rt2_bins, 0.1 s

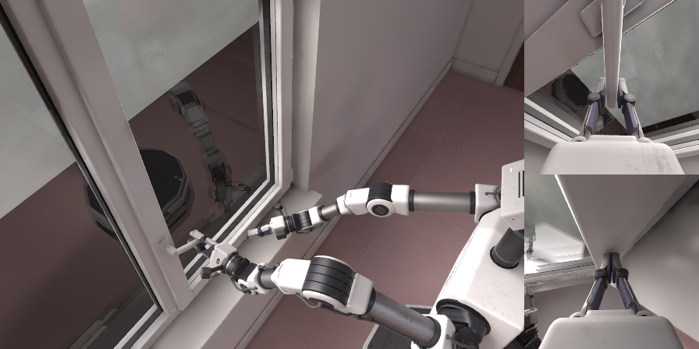R 794 112 698, 70 68 -20, -14 -15 -98, 0. L 785 372 1019, 100 -1 2, -2 -53 84, 16. Camera 189 778 2109, 41 -50 -76, -81 -59 -4

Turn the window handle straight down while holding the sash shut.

0 128 128 128 128 128 128 242 128 132 124 142 128 128 255
